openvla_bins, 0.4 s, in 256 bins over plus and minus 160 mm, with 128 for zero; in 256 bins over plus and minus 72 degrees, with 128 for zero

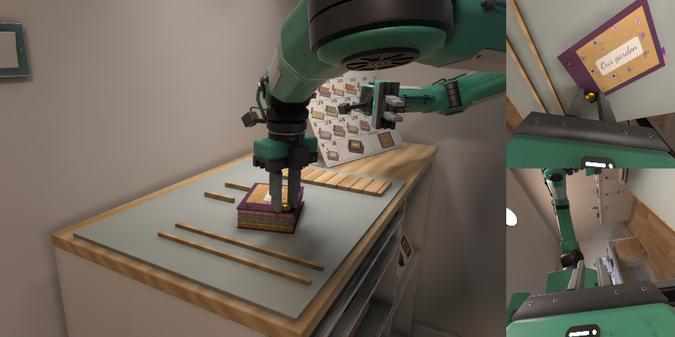R 314 -125 866, -4 29 -96, 0 96 29, 22. L 58 62 728, 0 96 29, 83 -16 54, 27. Base. Camera 335, 0 -96 -29

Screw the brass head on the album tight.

128 128 128 128 128 128 50 128 128 128 128 47 104 63 128 128 128
